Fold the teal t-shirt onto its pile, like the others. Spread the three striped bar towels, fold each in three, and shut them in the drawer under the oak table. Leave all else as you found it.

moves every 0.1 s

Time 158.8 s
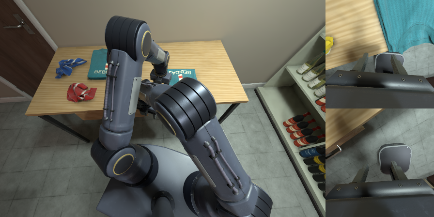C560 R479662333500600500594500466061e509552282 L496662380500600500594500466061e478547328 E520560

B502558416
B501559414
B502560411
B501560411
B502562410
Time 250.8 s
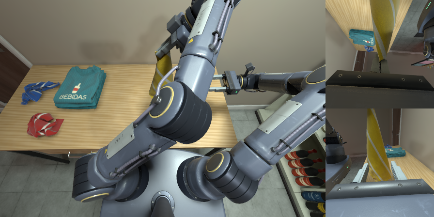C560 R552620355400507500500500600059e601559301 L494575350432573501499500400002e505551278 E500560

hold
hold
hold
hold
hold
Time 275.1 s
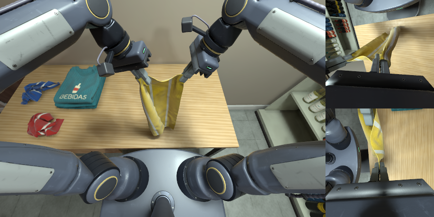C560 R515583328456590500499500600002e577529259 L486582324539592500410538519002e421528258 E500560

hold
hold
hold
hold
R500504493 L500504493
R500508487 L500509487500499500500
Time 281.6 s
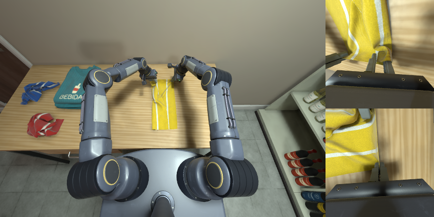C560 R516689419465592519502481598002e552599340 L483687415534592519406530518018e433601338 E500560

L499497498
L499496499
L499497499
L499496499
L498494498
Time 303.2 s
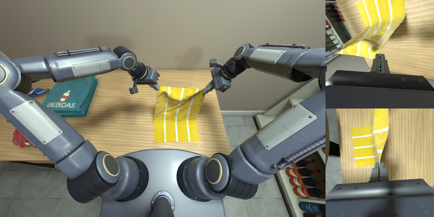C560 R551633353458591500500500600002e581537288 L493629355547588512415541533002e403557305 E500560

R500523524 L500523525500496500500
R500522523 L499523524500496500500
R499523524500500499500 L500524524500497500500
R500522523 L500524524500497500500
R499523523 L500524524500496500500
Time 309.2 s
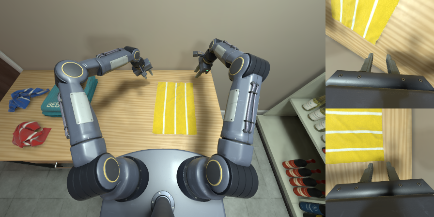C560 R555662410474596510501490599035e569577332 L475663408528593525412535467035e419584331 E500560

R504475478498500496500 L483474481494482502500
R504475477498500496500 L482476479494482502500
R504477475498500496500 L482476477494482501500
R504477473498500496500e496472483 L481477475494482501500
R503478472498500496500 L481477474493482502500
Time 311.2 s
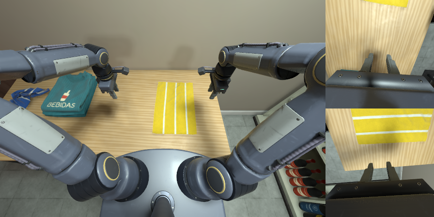C560 R559635349499600500500500600035e570532285 L439635349500600500500500400035e412538286 E500560

hold
hold
hold
L500499498
hold
R501500500
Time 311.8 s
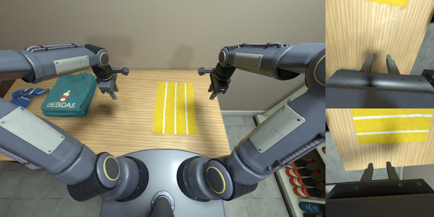C560 R559635349499600500500500600035e570532285 L439635349500600500500500400035e412538286 E500560

hold
hold
R500499499
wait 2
B500503500
B499508500
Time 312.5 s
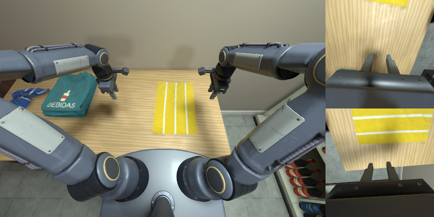C560 R559635349499600500500500600035e570532285 L439635349500600500500500400035e412538286 E500560

B498515500
B498522500
B497529500
B496535500
B495540500
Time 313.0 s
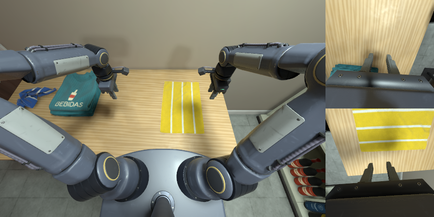C560 R559635349499600500500500600035e572532285 L439635349500600500500500400035e414538286 E500560

L500499499 B495546501
B495550501
B494555500
B494560500
B493564500
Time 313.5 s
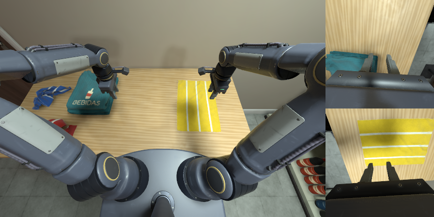C560 R559635349499600500500500600035e573532285 L439634349500600500500500400035e415538287 E500560

B493567501
B492570500
B492572501
B492575500
B492575501
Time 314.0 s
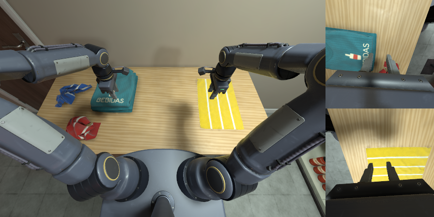C560 R559635349499600500500500600035e574532285 L439635349500600500500500400035e416538287 E500560

B492577500
B492577501
B492578500
B491576501
B491574500
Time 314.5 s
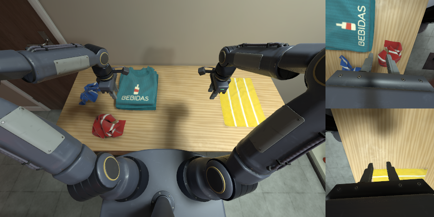C560 R560635349500600500500500600035e575532285 L439635349500600500500500400035e416538287 E500560

B492573501
B493571500
B493567501
B493563500
R502500499500500500500 B493560500
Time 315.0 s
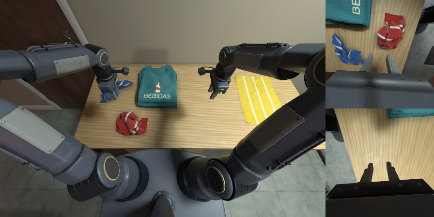C560 R560635349500600500500500600035e574532285 L439635349500600500500500400035e415538286 E500560

B494556500
B495551501
B495546501
B496539500
B496534500
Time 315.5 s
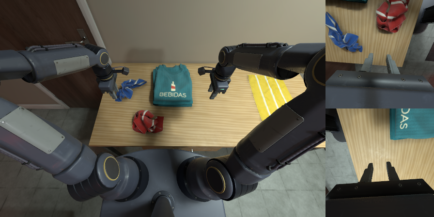C560 R560635349500600500500500600035e573532285 L439635349500600500500500400035e414538286 E500560

B497528500
B497522500
B498516500
B499509500
hold
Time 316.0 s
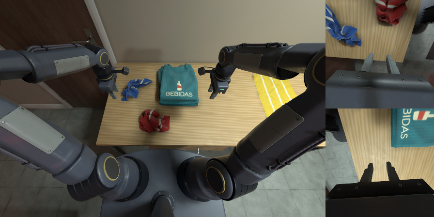C560 R560635349500600500500500600035e571532285 L439635349500600500500500400035e413538286 E500560

hold
hold
hold
hold
R494502498 L504502495
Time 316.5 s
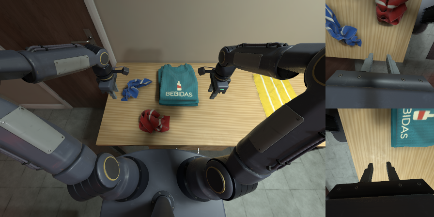C560 R559635349500600500500500600035e570532285 L439635349500600500500500400035e412538286 E500560

R487506498500500501500 L509504491500500499500
R479510498500500502500 L514508487500500498500
R473513498500500503503 L518511483500500497503
R468517497500500503500 L521515480500500496500
R466520497500500504500 L523517479500500496500
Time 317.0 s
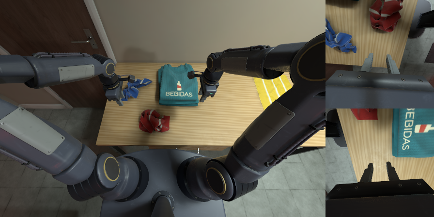C560 R547642348496600500500500600035e567533290 L448641342504600500500500400035e413537286 E500560

R467521497501500504500 L523519480500501496500
R467522497501501504504 L524520480500501496500
R468523497500501504500 L523521480500500496500
R470523497500500504500 L522522482500500496500
R471525497500500504500 L522523483500500496500
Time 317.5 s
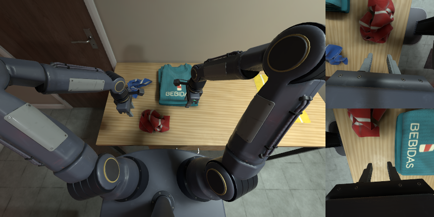C560 R530654347489599500501500600039e561537299 L460652333511599500499500400038e414539290 E500560

R473525498500500504500 L522524483500500496503
R473526498500500504500 L522525483500500497500
R474526498501500503500 L521525485500500497500
R476528498501500503500 L520527486500500497500
R478529498500500503500 L520529487500500497500
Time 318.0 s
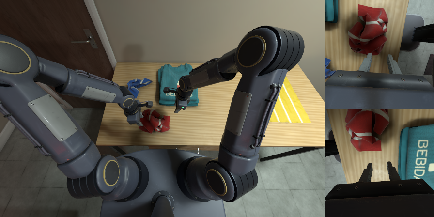C560 R517668347483599500501500600039e554544311 L470665325517599500499500400041e420543302 E500560

R480529499500500503500 L519529487500500497500
R483526499 L516526490
R487521499501500502500 L512521492
R491515499 L509515494501500499500
R496508499500500501500 L505508497
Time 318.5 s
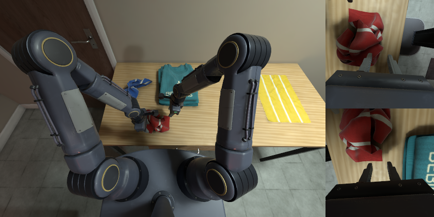C560 R510679346480598500501500600039e548552319 L477677321520598500499500400041e433548313 E500560

L502502498500500499500
hold
hold
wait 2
L500500500
L501500500
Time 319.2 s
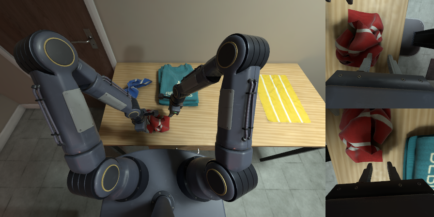C560 R510680347480598500501500600039e548553320 L477677321520598500499500400041e433548314 E500560

hold
hold
hold
L497500499502502500500
R499500500 L493499499504504499500
R499501500500500499500 L490498498506506497500
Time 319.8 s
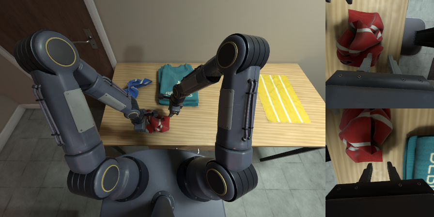C560 R509680347480598500501500600039e547553320 L476677321521598502497502400041e434548313 E500560

R499502500500500498500 L487498498508508496497
R499503500500500498500 L485498498510509496500
R499503500499500498500 L485498498511510496500e541489492
R500503500499500498500 L486497500511511496500e531496497
R499503501500500498500 L485498502511510496500e515502503
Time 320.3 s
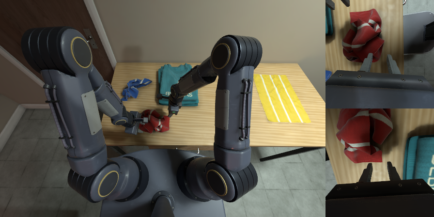C560 R509681347484599499501501600039e544554321 L469676321529595514481520404038e447543309 E500560

R498504500500500498500 L487498502511510496500
R499504500500500498497 L489498502512510496500
R500504500499500498500 L490498503511511496500
R499504500 L491498503511511495497
R499505500500500498500 L494498504511510495500
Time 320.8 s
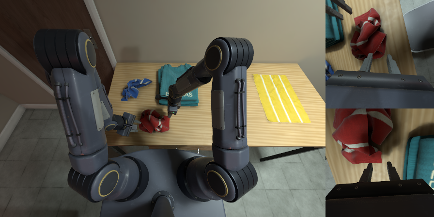C560 R508684348487599498501502600036e540556322 L463675323541588525466540415038e446546313 E500560

R499505499500500498500 L496498504511510496496
R500504499500500498500 L497498504511511496500
R500504500 L498499505512511496500
R500505500500500499500 L499502506513509496500
R500506499 L500505508514508497500
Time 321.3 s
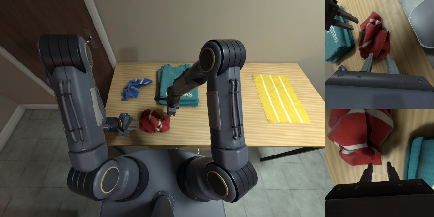C560 R508686348490599498501502600036e537558323 L462675326552578534456559433034e440553319 E500560

R500506499 L501509509514507498500
R499506499 L502513510514507498500
R500507499 L502515510514507498500
R500507499 L502515510514507498500e493537520
R499507499 L504512510511505498500e497530515
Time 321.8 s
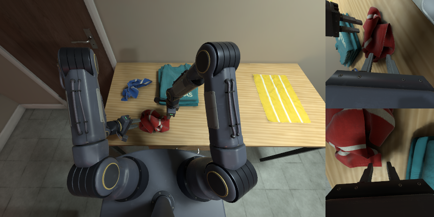C560 R508690348490599498501502600036e536561324 L462682331560566545451575455034e436569330 E500560

R499507499 L507510509508504498500
R499507499 L511508509
R499506499 L514507509
R500505500 L515504509
R500504499 L513502508
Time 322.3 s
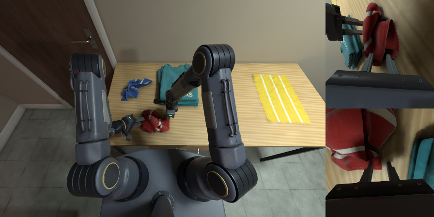C560 R507694348490599498501502600036e534563326 L468686336563562547451579463034e438576333 E500560

R501503499 L510501506
R501502499 L507500504
L504500502
hold
hold
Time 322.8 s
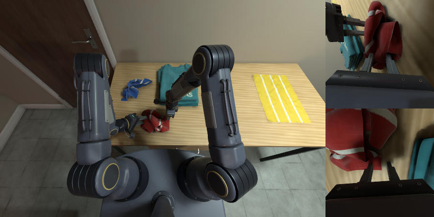C560 R507694348490599497501503600036e534564327 L471687339563562547451579462034e441576334 E500560

R500502499500500500500
hold
hold
L501498499
L501496500501500499500
L501493500502500498500
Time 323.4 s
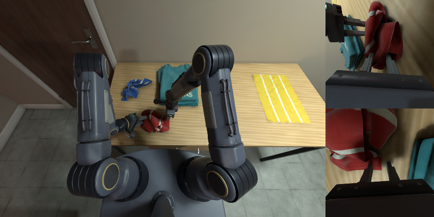C560 R507694348490599497501503600036e534564327 L471686339563561547451579463034e441575333 E500560

L501492500502500498500
L501491500502500497500
L502490500503500496500
L502490500504500495500
L502490500504500495500
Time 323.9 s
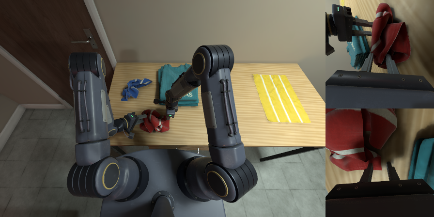C560 R507694348490599497501503600036e534564327 L471682339567555550456583467034e438575333 E500560

L501492500504500495500
L501494500503500496500
hold
hold
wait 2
R501502499500500500495 L500499499500500500494
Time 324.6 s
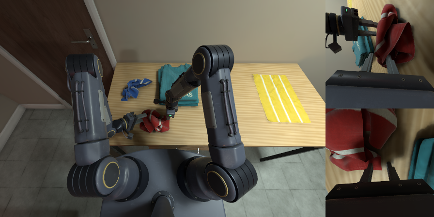C560 R507694348490599497501503600036e534564327 L472679340569550552461587470034e435576333 E500560

hold
hold
L501500499
hold
hold
R500502498501500500496 L500500499500500500497
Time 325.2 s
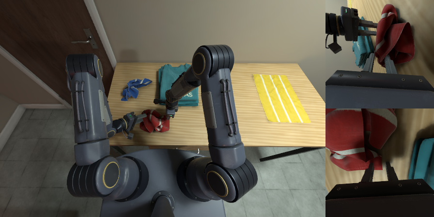C560 R507694348490599497501503600031e534564327 L472679339569550552461587470028e435576333 E500560

R500502497
R500502496501500501495 L500501499500500500496
R500502495500500501500 L501501499
R501502496500500500495 L501501499500500500496
R501502495 L501501499
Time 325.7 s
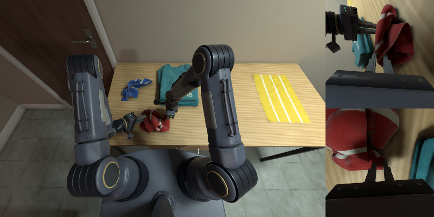C560 R507694347490599497501503600018e534564326 L472680339569550552461587470017e435577333 E500560

R500502496500500500495 L500501500500500500496
R500502495 L500501500
R500502496500500501493 L500501499501500500494
R500502495500500500493 L500502499501500500494
R501502496501500500495 L500502499500500500495
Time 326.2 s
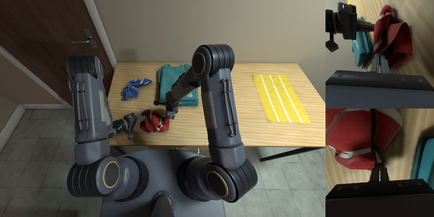C560 R507694346490599497501503600003e534563326 L472681339569549553461587470003e435578334 E500560

R500503495500500500500 L501502500
R500503494 L501502499
R500502493 L501502499
R501502493 L500502499
hold
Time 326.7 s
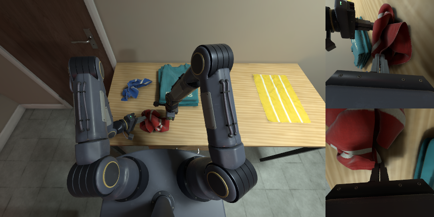C560 R507694344490599498501502600002e533563325 L472682339569549552461587470002e435580334 E500560

hold
hold
R501497498 L500496498
R502490498 L499492497
R503481498 L497487496
R505474498e508480487 L496483496500500501500
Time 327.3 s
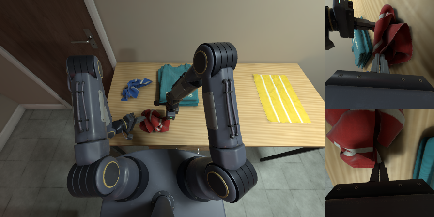C560 R508690343490599497501503600002e535560323 L471680339569550552461587470002e434577333 E500560

R506469498501500503500e517477485 L496479495500503503500e506473488
R507467497501500505500 L495477495500505505500
R508465495501500507500 L495474495500507507500
R510466493501500508500 L494473496500508508500
R511467491501500509500 L494472496500509508500
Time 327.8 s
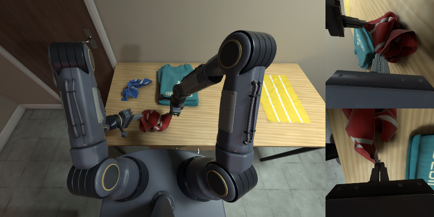C560 R511674342481598499501501600002e548547315 L468668337569556546450583474002e437558323 E500560

R511467490500500509500 L494471496500509507500
R511467490500500508500 L496470496500509507500
R510467490501500508500 L497471496500508508500e508463459
R509466491501500507500 L498470496501508508500e507466457
R508466492501500506500 L500470496501508507500e503471456
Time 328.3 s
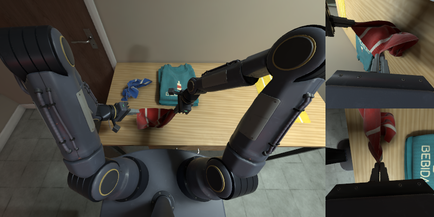C560 R516657337467594500501500600002e567539301 L466653335567565536436575483002e440538303 E500560

R507466492500500504500 L500470496502507507500e499475453
R507465492500500503500 L501469496502507507500
R507466492500500502500 L503470495502506506500
R507466493500500502500 L504470496502506506500
R507466493500500503500 L504469495503506506500
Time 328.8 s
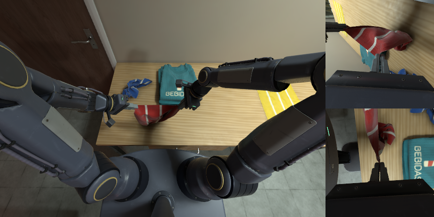C560 R520639334462593501501500600002e575533284 L467637333563571530427568493002e436527277 E500560

R507465493500500503500 L504468494503507506500
R506465493 L504467493502507506500
R505466494500500502500 L504469493502507506500
R503472495 L503475495502505505500
R502481497500500502500 L502482497501504504500
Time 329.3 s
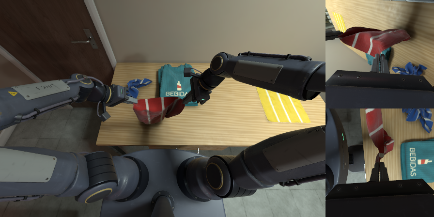C560 R523622331459591501501500600002e577530270 L469622331559576527420560505002e418529256 E500560

R502485498 L501485498501503503500
R502485498 L501486497501503503500e491504490
R502484497500500501500 L501486497501503503500e500501490
R502484497 L501485497501503502500e507498490
R502484497 L502484497501503502500e508498490
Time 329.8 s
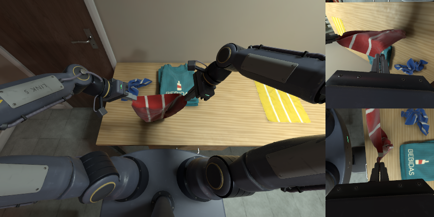C560 R524614330457590501501500600002e578529264 L469614331556579526418556510002e414531250 E500560

R501483497 L502484497502503502500e508497490
R502482497 L502483497502504502500e508497490
R503476497 L502477497503505502500e509498488
R503469495 L502469497503506503500e510498485
R503465495 L503465496504507503500e511498485
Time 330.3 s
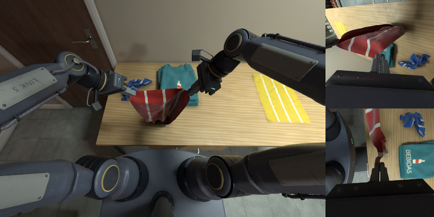C560 R525603329457590501501500600002e578529258 L470603330555580525416552518002e419530244 E500560

R502465495 L503465496504507503500e510498487
R502465496 L502464496504507503500e510499489
R502465497 L502464497504507503500e509499491
R502468497 L502468497503507503500e508499494
R501470497 L502470498503506503500e507499496
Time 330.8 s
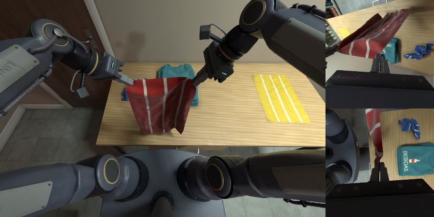C560 R526586328457590501501500600002e578529254 L471586328553581524416545531002e424529238 E500560

R500477498 L501476498502505502500e505499497
R500483499 L501483498502503502500e503499498
R500491499 L500491499501502501500e502500499
L500496499e501500500
hold
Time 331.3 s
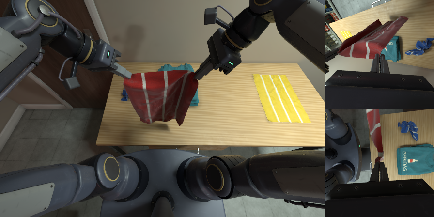C560 R526578327457590501501500600002e578529253 L471578328552582523417542536002e425529238 E500560

hold
hold
hold
hold
R500500500
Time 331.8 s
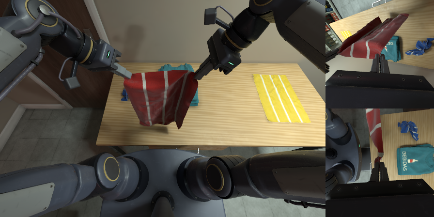C560 R526578327457590501501500600002e578529253 L471578328552582523417542536002e425529238 E500560

hold
hold
hold
hold
hold
